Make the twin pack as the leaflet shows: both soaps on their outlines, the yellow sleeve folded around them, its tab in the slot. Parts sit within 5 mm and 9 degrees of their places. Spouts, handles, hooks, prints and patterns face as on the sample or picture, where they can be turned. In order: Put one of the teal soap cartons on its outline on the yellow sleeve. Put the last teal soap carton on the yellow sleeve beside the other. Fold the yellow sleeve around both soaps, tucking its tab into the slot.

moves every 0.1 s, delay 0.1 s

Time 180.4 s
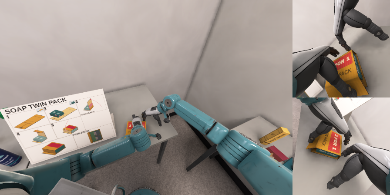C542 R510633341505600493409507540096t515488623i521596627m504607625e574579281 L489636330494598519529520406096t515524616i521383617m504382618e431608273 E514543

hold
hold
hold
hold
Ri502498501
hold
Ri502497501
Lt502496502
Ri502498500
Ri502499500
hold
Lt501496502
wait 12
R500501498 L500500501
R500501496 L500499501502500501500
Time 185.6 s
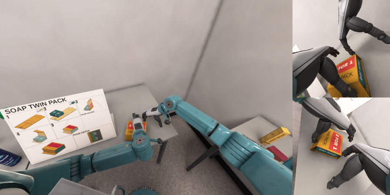C542 R511633339505600493409507541096t515488623i521597626m504607625e576580280 L489632330488592536527538412096t515524616i521383617m504382618e431609272 E514543

Ri505495501
hold
hold
Ri504495501
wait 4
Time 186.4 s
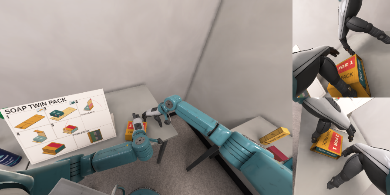C542 R511633339505600494409507541096t515488623i521595627m504607625e576580280 L489632330488592536527538412096t515525616i521383617m504382618e431609272 E514543

hold
Lt506494503
hold
hold
Ri503496501
hold
Lt506493503
hold
Lt506492503
Ri503497501
hold
Ri503498500
Ri504499500 Lt506492503
Ri504500500
Ri504499500
R499501497
hold
Ri504497501
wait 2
Ri504498500
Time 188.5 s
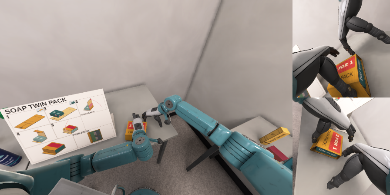C542 R511633339505600493409507541096t515488623i521596626m504607625e576580280 L489632330488592536527538412096t515524616i521383617m504382618e431609272 E514543

Ri504499500
hold
Ri503497501 L500498504
Ri503496501
hold
Ri504497501 Lt506493503
hold
